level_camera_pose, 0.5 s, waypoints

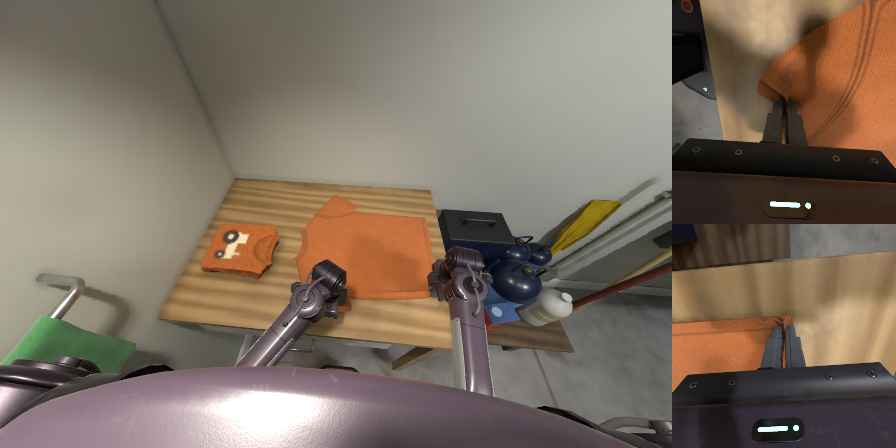R 314 700 269, 0 100 1, -9 1 -100, 3. L -15 700 225, 1 100 0, 9 0 100, 4. Base. Head 5 52. Camera 1154, 0 79 62, 100 0 0
R578675317500600501491501400003 L496675306501600500509500600004 B500500500 E500500

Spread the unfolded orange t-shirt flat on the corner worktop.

R579672318499600495490495401000 L496668308500600500510500600005 E501500
